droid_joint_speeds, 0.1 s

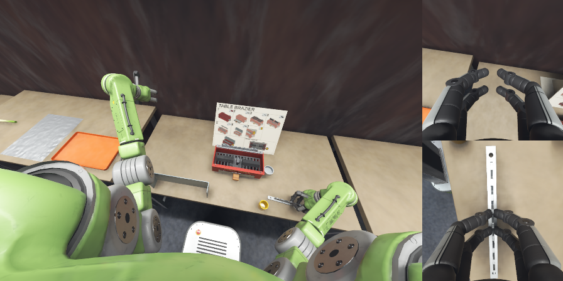R joints 45 -22 56 55 51 -121 3, 347 -401 8, 2 22 -98, 100 -10 0, 0, tips 19 -6 146, 18 7 146, -18 7 146, -18 -6 145. L joints 29 -1 79 43 43 -95 101, 650 438 348, 69 10 -72, 15 -99 0, 13, tips 19 15 146, 18 -15 147, -18 -15 147, -18 15 146. Torso joints 800. Base. Camera 105 13 817, 57 11 -81, 18 -98 0

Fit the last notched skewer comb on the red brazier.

[0.00, -0.04, 0.08, 0.01, 0.05, -0.08, 0.05, 1.00, 0.000, 0.000, 0.000, 0.000, 0.000, 0.000, 0.000, 0.000, 0.000, 0.000, 0.000, 0.000, 0.00, 0.00, 0.00, 0.00, 0.00, 0.00, 0.00, 0.89, 0.000, 0.000, 0.000, 0.000, 0.000, 0.000, 0.000, 0.000, 0.000, 0.000, 0.000, 0.000, 0.000, 0.000, 0.000, 0.00]
